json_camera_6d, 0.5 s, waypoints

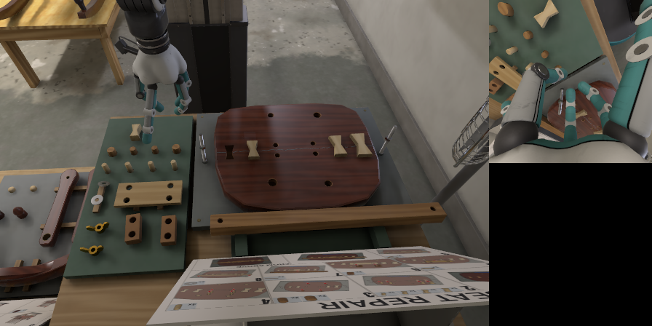R -170 -131 695, 0 61 79, 100 -7 6, 27, tips 0 -22 146, 112 -37 129, 13 17 146, -12 17 146, -113 -37 129. Base. Camera 1435, 1 -61 -79
{"arm": {"position": [-0.170, -0.131, 0.695], "rotation": [-0.091, -0.789, 0.608, 0.996, -0.072, 0.057], "gripper": 0.027, "thumb": [0.000, -0.022, 0.146], "index": [0.112, -0.037, 0.129], "middle": [0.013, 0.017, 0.146], "ring": [-0.012, 0.017, 0.146], "little": [-0.113, -0.037, 0.129]}, "base": [0.000, 0.000, 0.000]}

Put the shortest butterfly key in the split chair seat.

{"arm": {"position": [-0.269, -0.115, 0.733], "rotation": [-0.091, -0.790, 0.607, 0.996, -0.068, 0.062], "gripper": 0.027, "thumb": [0.000, -0.022, 0.146], "index": [0.112, -0.037, 0.129], "middle": [0.012, 0.018, 0.146], "ring": [-0.013, 0.018, 0.146], "little": [-0.112, -0.036, 0.129]}, "base": [0.000, 0.000, 0.000]}
